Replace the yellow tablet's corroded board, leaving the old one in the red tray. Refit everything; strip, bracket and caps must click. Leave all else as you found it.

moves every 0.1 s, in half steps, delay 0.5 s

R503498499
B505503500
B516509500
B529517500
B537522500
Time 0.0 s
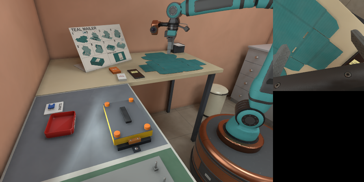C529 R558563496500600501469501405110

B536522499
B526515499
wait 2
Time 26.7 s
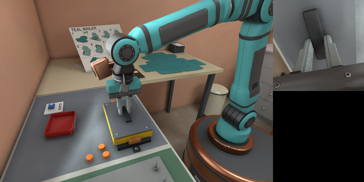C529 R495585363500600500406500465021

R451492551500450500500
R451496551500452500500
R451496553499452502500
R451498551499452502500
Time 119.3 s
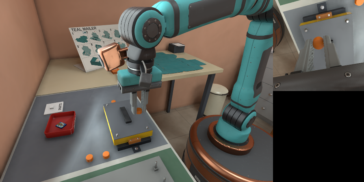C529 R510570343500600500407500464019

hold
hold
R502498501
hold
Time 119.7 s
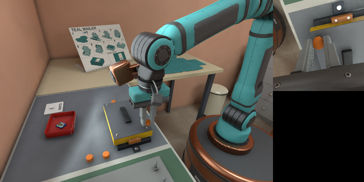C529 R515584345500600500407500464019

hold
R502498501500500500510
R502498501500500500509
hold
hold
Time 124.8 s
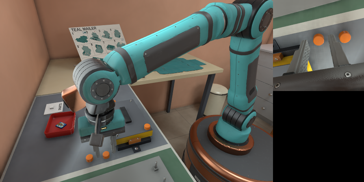C529 R484595324500600500407500464035

hold
hold
hold
hold
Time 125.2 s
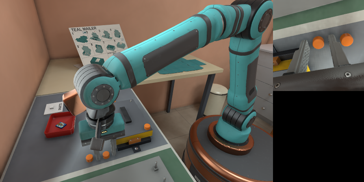C529 R484597324500600500407501464035

hold
R504466501
R503434503
R506398506
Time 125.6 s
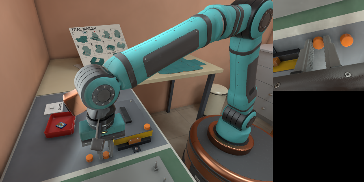C529 R484598324500600500407500464019

R510380514
R523390533
R535414554
R542464563
R540512558
R528548537
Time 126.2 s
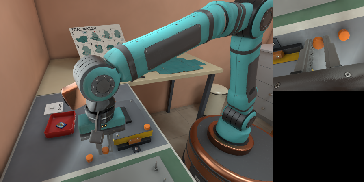C529 R484592325500600500407500464019

R515562518
R506552506
R503536503
R503518503
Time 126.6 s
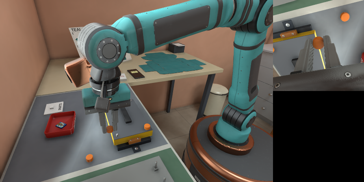C529 R488576331499600500407499464019

hold
hold
R502498501
hold
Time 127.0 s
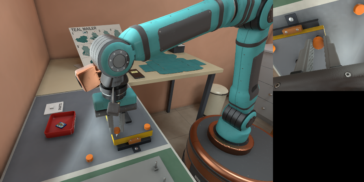C529 R491584335500600500407500464019

hold
R502498501500500500510
R502498501500500500509
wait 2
R502488501
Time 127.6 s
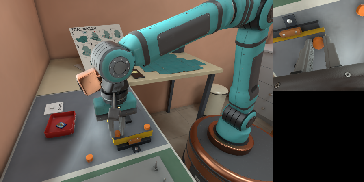C529 R491587336500600500407500464019

R502476501
R502470501
R502474501
hold
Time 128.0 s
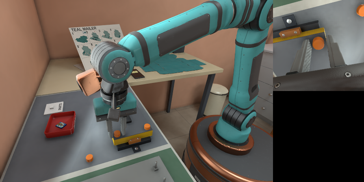C529 R491587336500600500407500464028

hold
hold
R504498501500500500472
hold
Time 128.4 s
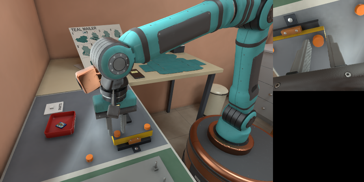C529 R491585336500600500407500464028

hold
hold
R502502501
R502510501
R502520501
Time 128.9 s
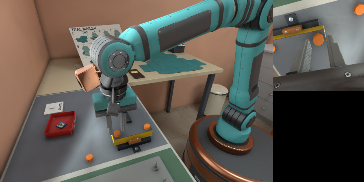C529 R491583336500600500407500464028

R501528503
R501528503
R501530503
hold
